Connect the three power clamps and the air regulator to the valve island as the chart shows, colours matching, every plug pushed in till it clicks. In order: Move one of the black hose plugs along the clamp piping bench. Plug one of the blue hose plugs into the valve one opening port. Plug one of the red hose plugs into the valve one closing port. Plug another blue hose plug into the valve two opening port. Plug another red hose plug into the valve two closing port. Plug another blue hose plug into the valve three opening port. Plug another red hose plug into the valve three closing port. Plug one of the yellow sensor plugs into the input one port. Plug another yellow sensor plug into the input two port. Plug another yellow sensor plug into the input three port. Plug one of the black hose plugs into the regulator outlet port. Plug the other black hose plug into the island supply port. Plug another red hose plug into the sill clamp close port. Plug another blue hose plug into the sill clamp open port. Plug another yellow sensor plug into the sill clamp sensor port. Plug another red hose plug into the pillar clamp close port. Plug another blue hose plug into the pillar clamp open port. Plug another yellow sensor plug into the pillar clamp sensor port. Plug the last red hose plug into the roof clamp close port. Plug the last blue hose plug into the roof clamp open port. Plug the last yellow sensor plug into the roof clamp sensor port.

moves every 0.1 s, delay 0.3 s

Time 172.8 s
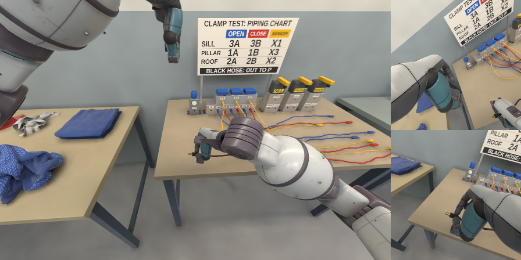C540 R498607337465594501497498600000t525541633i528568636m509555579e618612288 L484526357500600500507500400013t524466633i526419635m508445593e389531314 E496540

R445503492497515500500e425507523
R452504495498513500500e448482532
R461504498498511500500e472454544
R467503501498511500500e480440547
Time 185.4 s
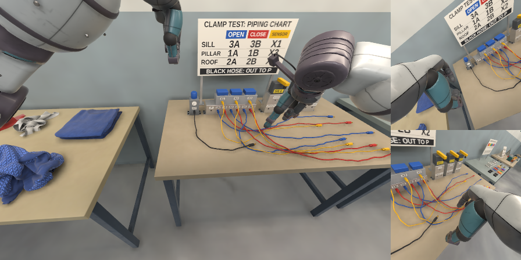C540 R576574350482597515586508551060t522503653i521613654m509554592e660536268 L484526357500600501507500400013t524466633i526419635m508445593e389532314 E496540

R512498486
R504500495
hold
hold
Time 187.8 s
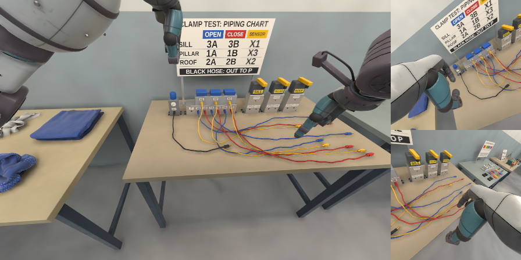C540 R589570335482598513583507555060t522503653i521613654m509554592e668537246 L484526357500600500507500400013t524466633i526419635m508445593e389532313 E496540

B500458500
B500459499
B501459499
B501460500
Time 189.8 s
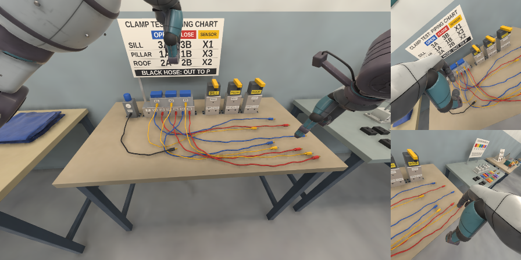C540 R589570335482598513583508555060t522503653i521613654m509554592e668537246 L484526357500600500507500400013t524466633i526419635m508445593e389532313 E496540

hold
hold
hold
hold
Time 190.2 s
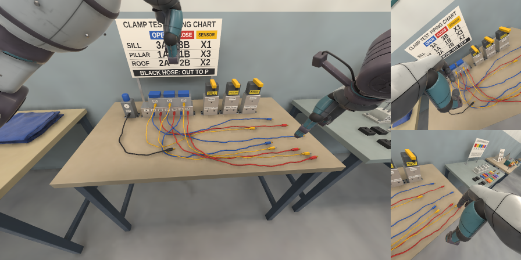C540 R589570335482598513583507555060t522503653i521613654m509554592e668538246 L484526357500600501507501400013t524466633i526419635m508445593e389532314 E496540

L494514500e486496491
L487529501500499499500e469496481
L479541501501498497500e457494471
L476547501501498495500e456504469
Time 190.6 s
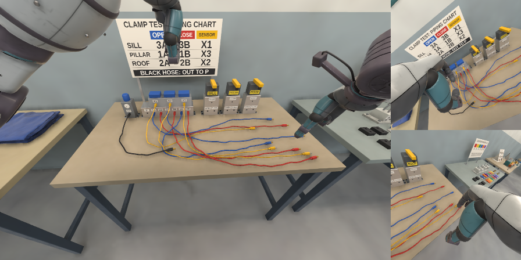C540 R589570335482598513583507555060t522503653i521613654m509554592e668538246 L484526357500600501507500400013t524466633i526419635m508445593e389532314 E496540

L475551501501498494500e460521471
L476554502501498494500e465532473
L477554503501497493500
L477553502502497493500
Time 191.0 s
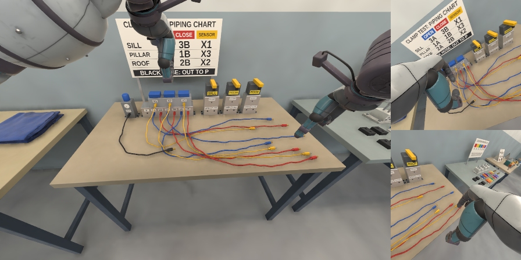C540 R589570335482597513583507556060t522503653i521613654m509554592e668538246 L477541358503600502509501400013t524466633i526419635m508445593e375531304 E496540

L477554501502497493500
L478553501502496493500e474531468
L479554502501496493500e476528468
L480554502502497493500e479528467
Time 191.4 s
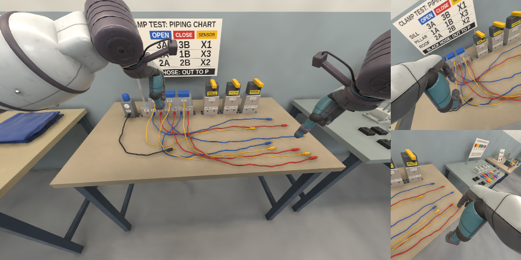C540 R589570335482598513583508555060t522503653i521613654m509554592e668538246 L468563359512599504513502401013t524465633i526419635m508445593e361545293 E496540

L481555502502497493500e481527467
L482554503502497494500e485525470
L485555503502497494500e488524473
L488555504502497494500e492524477
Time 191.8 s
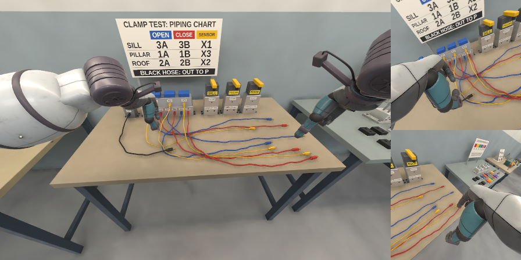C540 R589570335482598513583507555060t522503653i521613654m509554592e668538246 L460585360521598506518503402013t524465633i526419635m508445593e351557280 E496540

L494553505501497495500e496522484
L501549505501498496500
L508537505501498497500
L511525504501499498500e509522503
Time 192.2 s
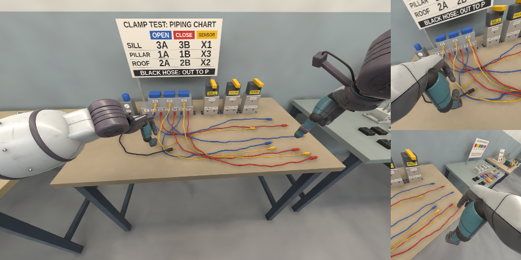C540 R589570335482598513583507555060t522503653i521613654m509554592e668538246 L454608362528595510522503403013t524465633i526419635m508445593e346567269 E496540

L508512503
L503504501
hold
hold
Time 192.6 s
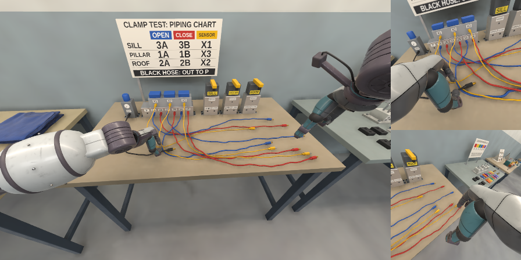C540 R589570335482598513583507555060t522503653i521613654m509554592e668538246 L456624364532594511525503403013t524465633i526419635m508445593e348576267 E496540

hold
hold
L511501505500499500500
L522502510
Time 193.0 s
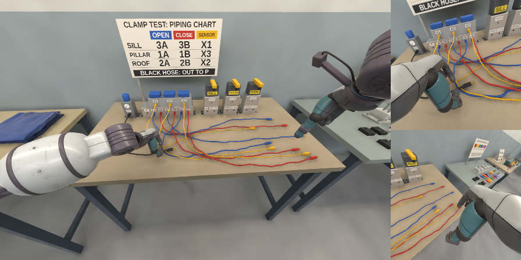C540 R589570335482598513583507555060t522503653i521613654m509554592e668538246 L457625364532594511525503403013t524465633i526419635m508445593e348578268 E496540

L530506514500499500500
L530511515e524513526
L522516510500499501500e518512518
L511517504e510510508
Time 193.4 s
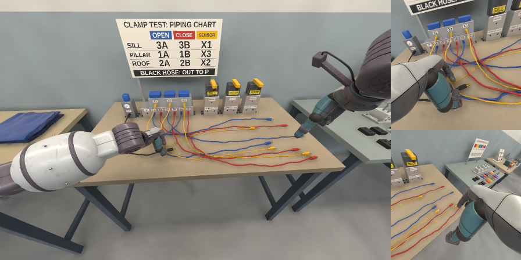C540 R589570335483598513583507555060t522503653i521613654m509554592e668538247 L462626367533594512525503403013t524465633i526419635m508445593e352580272 E496540

L498512499501499500500e500505497
L489504497
L485499496
L487500495
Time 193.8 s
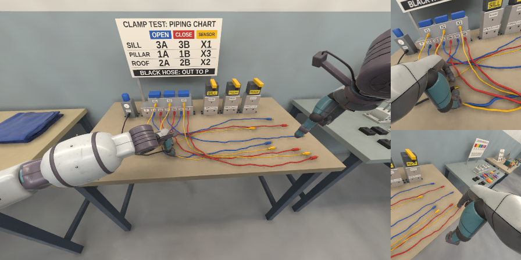C540 R589570335482598513583507555060t522503653i521613654m509554592e668537246 L470632370532594512526503404013t524465633i526419635m508445593e359585279 E496540

L491502497
hold
L500502500
hold
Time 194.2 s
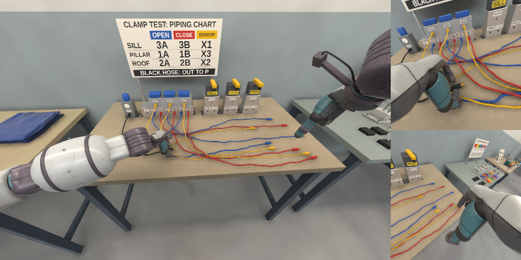C540 R589570335482598513583507555060t522503653i521613654m509554592e668538246 L464632369532594513527504404013t524465633i526419635m508445593e356584275 E496540

hold
hold
L500501500
L500503500
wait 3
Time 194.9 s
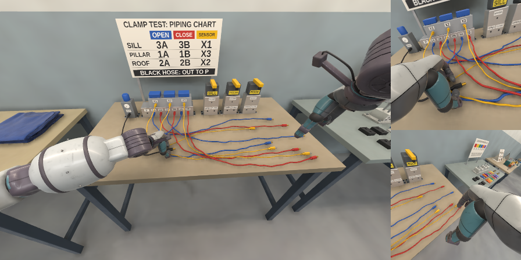C540 R589570335482598513583507555060t522503653i521613654m509554592e668538246 L464633368532594513527504404013t524465633i526419635m508445593e355584274 E496540

Lt500499500i500501500
Lt500496500i500505500
hold
Li501505500
Li501505500
Lt499498500i500505500
Lt499498500i500505500
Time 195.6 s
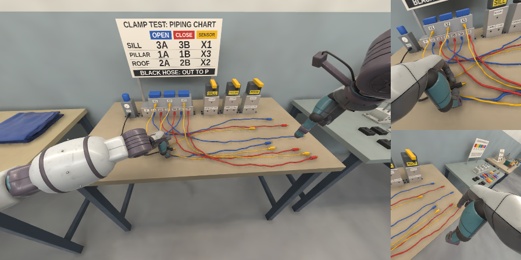C540 R589570335482598513583507555060t522503653i521613654m509554592e668538246 L464633368532594512527504404009t525463633i526422635m508445593e355584274 E496540

Lt499497500i500505500
Lt500496500i501505500
Lt500496500i501505500
Lt500498500i500502499
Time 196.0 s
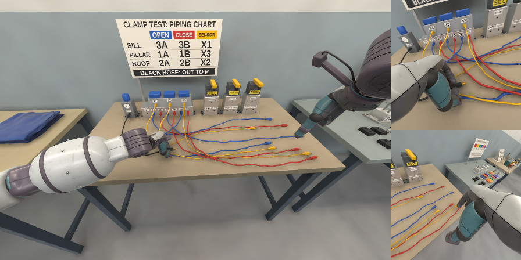C540 R589570335482598513583507555060t522503653i521613654m509554592e668538246 L464633368532594513527504404004t525461633i527428635m508445593e355584274 E496540

Lt500496499i501504498m500501497
L500500501t500495498i501505497m500501496
L500492501500499500500t500494498
L499482502499498500500t500493497i501506497m500500496
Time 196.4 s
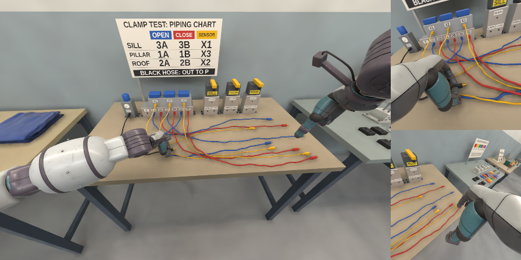C540 R589570335482598513583507555060t522503653i521613654m509554592e668538246 L464633368532594513527504404001t525460634i527431636m508445593e355584274 E496540

L498470505498493499500m500500496e502488510
L496462509497488498500t500495498i500504498m500500496e505486515
L493460515497485498500m500500496e508487518
L489465520496483498500i501505497m501500496e511489520
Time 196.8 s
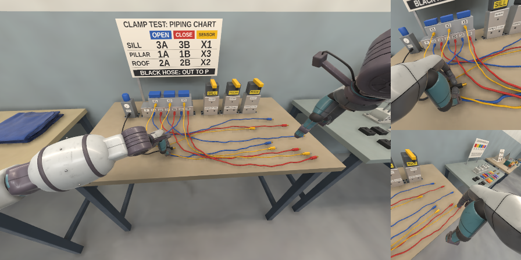C540 R589570335482598513583507555060t522503653i521613654m509554592e668537246 L464630369532594513528503404000t524459634i528431636m508446589e355583275 E496540

L486471525496482498500t500494498i501506497m501500496e512490520
L485477527496482498500t501493497i502507496m500500496e514492520
L484483528496482498500t501492497m500499497e514494519
L483487528496482498500t501491496i502508495e514495518
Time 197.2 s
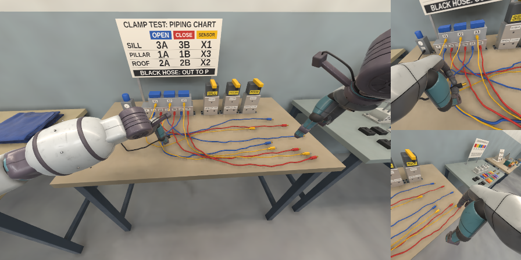C540 R589570335482598513583507555060t522503653i521613654m509554592e668537246 L461614374533593515547498412000t524459633i527431636m509446583e358578281 E496540

L481490528496481498500m500499499e514496516
L480491527496482498500m500499499e514496515
L478494525496482498500i501508496e512496513
L476496523496482498500e510497511
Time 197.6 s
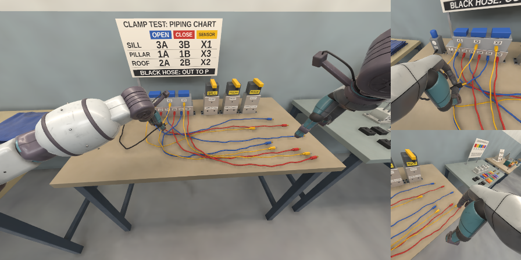C540 R589570335483598513583507555060t522503653i521613654m509554592e668537246 L454607385532593518567490427000t524458633i528431636m509445579e363575288 E496540

L473497520496482498500e508497509
L471499517497482498500e506498507
L468503514497481498500e504499504
L468508512496482498500e503501502
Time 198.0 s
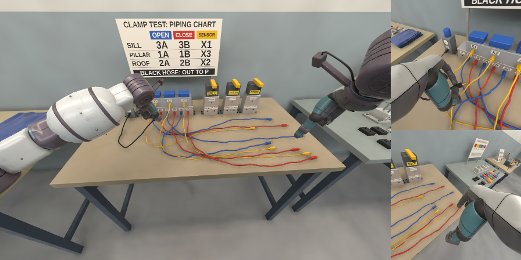C540 R589570335483598513583507555060t522503653i521613654m509554592e668538246 L445604396532593520583483447000t524458633i528431636m509444579e368574294 E496540

L470517510496482498500e504505501
L473525510496482498500e506509502
L478532512496482498500e511512505
L483536515496483498500e515513508
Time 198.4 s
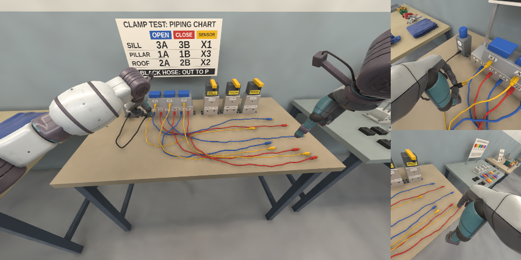C540 R589570335482598513583507555060t522503653i521613654m509554592e668537246 L433605402530593523593477471000t524458633i528431636m509444578e370574296 E496540

L488535519497486498500e518511510
L492529523498489499500
L496518522500494500500
L499510517
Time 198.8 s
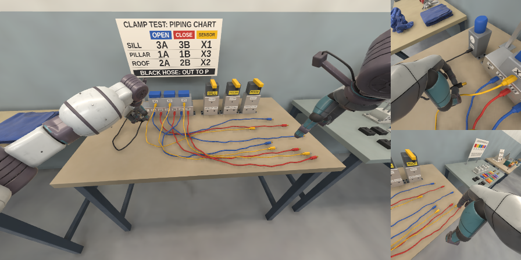C540 R589570335483598513583507555060t522503653i521613654m509554592e668537246 L423617407527593525596472497000t524458633i528431636m509444578e374578297 E496540

L499502510
L499500504
Lt500494498i500507497
Lt500496499i500505498
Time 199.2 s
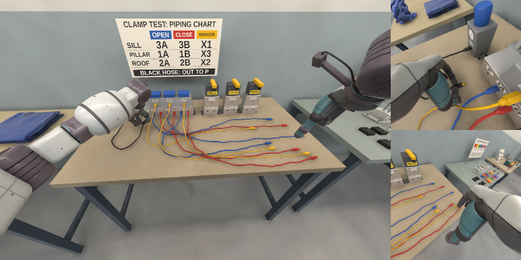C540 R589570335483598513583507555060t522503653i521613654m509554592e668537246 L421626415526593525595471507000t524458633i528431636m509444578e381581302 E496540

Lm500500501
hold
Lm500501502
hold
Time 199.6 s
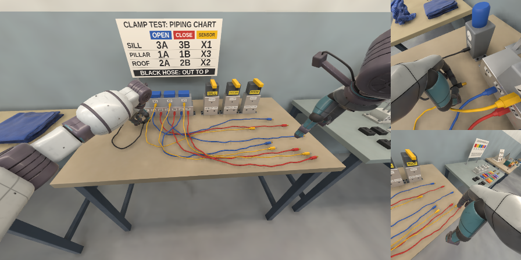C540 R589570335482598513583507555060t522503653i521613654m509554592e668538246 L421626417526593526596471507000t524459634i528431636m509444578e382581302 E496540

hold
L500499506500499500500
L499498512501498500500
L499497516501497501500
L499498515501497501500
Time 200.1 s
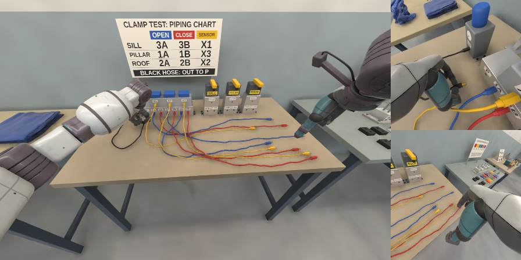C540 R589570335482598513583507555060t522503653i521613654m509554592e668538246 L421626417526593526596471507000t524459634i528431636m509445580e382581302 E496540

L499499509
hold
hold
L500500500501500500500
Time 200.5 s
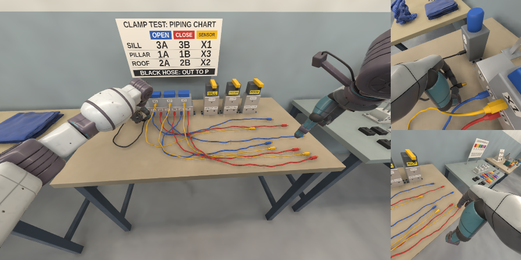C540 R589570335482598513583507555060t522503653i521613654m509554592e668537246 L420626422525593528595472510000t524459634i528431636m509445580e387579306 E496540

L500500500
hold
hold
hold
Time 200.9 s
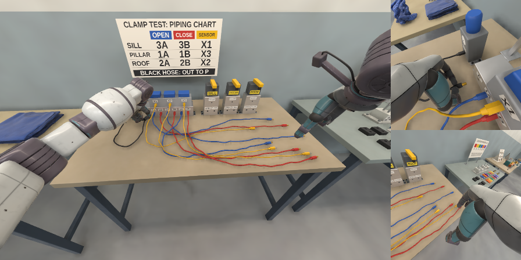C540 R589570335482598513583507555060t522503653i521613654m509554592e668538246 L420626423524593528595472510000t524459634i528431636m509445580e387579306 E496540

L500500506
L499500512
L499500518e512491511
L499500519
L499499516t501495498
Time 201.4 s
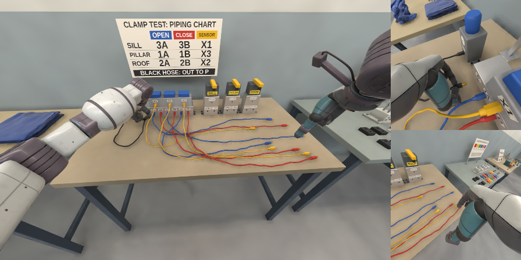C540 R589570335482598513583507555060t522503653i521613654m509554592e668538246 L420626425524593529595472510000t524459634i528431636m509445580e388579307 E496540

L499499512t501494497i501506497m500499499
L499498509t501493497i501507496
L499500508t500495498i500505497
L499500506
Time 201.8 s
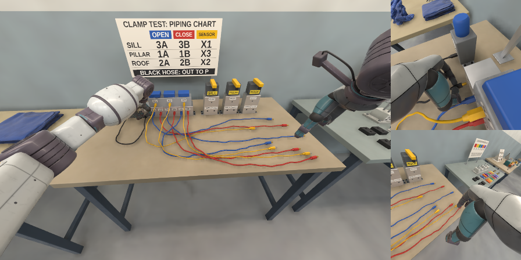C540 R589570335482598513583507555060t522503653i521613654m509554592e668537246 L419625431525593528595472510000t524459634i528431637m509445580e393576310 E496540

Lm500500501
Li501506497
Lt501494497m500500499
Lt502493497i502507496
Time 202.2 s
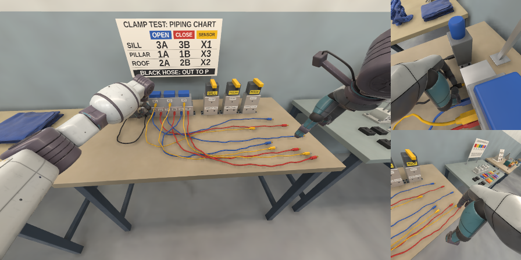C540 R589570335482598513583507555060t522503653i521613654m509554592e668537246 L419625434524593528595472510001t523458634i527431637m509444580e396575313 E496540

Lt502492497i502508496
L500501502t502490495i502510494
L500500504t503484492i503516490m500500501
L500500506t504480489i504519487
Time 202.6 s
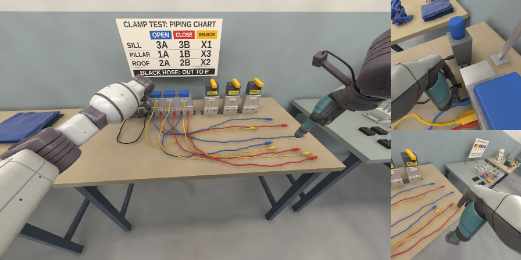C540 R589570335482598513583507555060t522503653i521613654m509554592e668537246 L419625434524593529595472510000t523458633i528431637m509444579e396575313 E496540

L499500507t504480490
L499500508i504520487m500500499
L499499508
L498499508
